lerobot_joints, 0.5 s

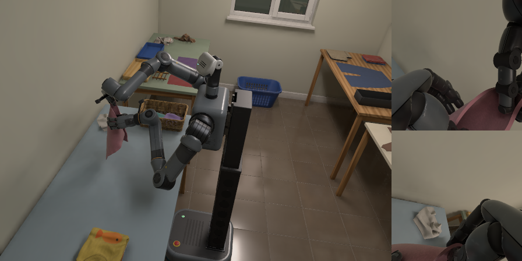R joints 117 22 -95 79 90 -115 108, 574 3 1204, -18 -36 -92, 71 -69 13, 0, tips 15 37 124, 24 50 125, 6 50 126, -13 48 121. L joints 23 26 -49 125 -32 -85 141, 561 42 1131, 79 -50 -35, -53 -85 2, 31, tips 17 -22 124, 26 -70 125, 6 -71 125, -15 -71 121. Torso joints 711. Base. Camera -18 1423 2098, 7 -82 -57, -98 -15 9
{"right_j1.pos": 117.0, "right_j2.pos": 22.2, "right_j3.pos": -94.6, "right_j4.pos": 78.8, "right_j5.pos": 90.0, "right_j6.pos": -115.1, "right_j7.pos": 107.9, "right_grip.pos": 0, "right_thumb_x.pos": 15.0, "right_thumb_y.pos": 36.7, "right_thumb_z.pos": 123.7, "right_index_x.pos": 23.7, "right_index_y.pos": 49.9, "right_index_z.pos": 124.6, "right_middle_x.pos": 5.6, "right_middle_y.pos": 50.2, "right_middle_z.pos": 125.6, "right_ring_x.pos": -12.6, "right_ring_y.pos": 47.6, "right_ring_z.pos": 121.2, "left_j1.pos": 22.8, "left_j2.pos": 25.6, "left_j3.pos": -49.1, "left_j4.pos": 124.8, "left_j5.pos": -31.8, "left_j6.pos": -85.0, "left_j7.pos": 141.1, "left_grip.pos": 33, "left_thumb_x.pos": 16.9, "left_thumb_y.pos": -22.1, "left_thumb_z.pos": 123.9, "left_index_x.pos": 25.6, "left_index_y.pos": -69.5, "left_index_z.pos": 125.1, "left_middle_x.pos": 5.6, "left_middle_y.pos": -70.5, "left_middle_z.pos": 124.8, "left_ring_x.pos": -14.7, "left_ring_y.pos": -70.6, "left_ring_z.pos": 120.9, "t1.pos": 711.2, "forward.pos": 0.0, "left.pos": 0.0, "turn_left.pos": 0.0}

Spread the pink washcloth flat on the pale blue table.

{"right_j1.pos": 117.1, "right_j2.pos": 22.2, "right_j3.pos": -94.5, "right_j4.pos": 78.8, "right_j5.pos": 90.0, "right_j6.pos": -115.1, "right_j7.pos": 107.9, "right_grip.pos": 0, "right_thumb_x.pos": 20.6, "right_thumb_y.pos": 67.8, "right_thumb_z.pos": 109.7, "right_index_x.pos": 21.8, "right_index_y.pos": 31.0, "right_index_z.pos": 115.2, "right_middle_x.pos": 5.6, "right_middle_y.pos": 39.2, "right_middle_z.pos": 119.6, "right_ring_x.pos": -13.1, "right_ring_y.pos": 48.3, "right_ring_z.pos": 121.2, "left_j1.pos": 19.7, "left_j2.pos": 27.6, "left_j3.pos": -52.1, "left_j4.pos": 123.4, "left_j5.pos": -35.5, "left_j6.pos": -82.2, "left_j7.pos": 145.4, "left_grip.pos": 0, "left_thumb_x.pos": 18.5, "left_thumb_y.pos": -47.1, "left_thumb_z.pos": 117.8, "left_index_x.pos": 24.0, "left_index_y.pos": -53.8, "left_index_z.pos": 121.6, "left_middle_x.pos": 5.6, "left_middle_y.pos": -57.4, "left_middle_z.pos": 122.2, "left_ring_x.pos": -13.0, "left_ring_y.pos": -57.4, "left_ring_z.pos": 120.9, "t1.pos": 710.6, "forward.pos": -0.1, "left.pos": 0.0, "turn_left.pos": 0.0}
